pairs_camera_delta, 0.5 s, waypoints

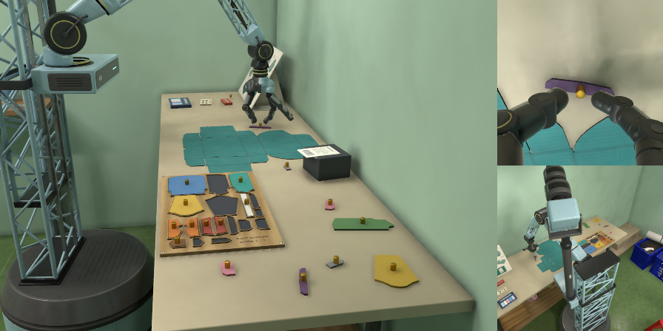R 48 -194 2042, 0 93 36, 100 2 -7, 25, tips 0 -25 176, 30 121 160, 0 23 178, -30 125 157. Base. Camera 582, 0 -93 -36

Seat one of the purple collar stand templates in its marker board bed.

position x=+0 y=+11 z=+5 rotation rx=+0.0 ry=+0.0 rz=-0.1 grip=-19 thumb thumb_x=+0 thumb_y=+9 thumb_z=+0 index index_x=+0 index_y=+3 index_z=-3 middle middle_x=+0 middle_y=-11 middle_z=+0 ring ring_x=+0 ring_y=+0 ring_z=+0 | base forward=+0 left=+0 turn_left=+0.0
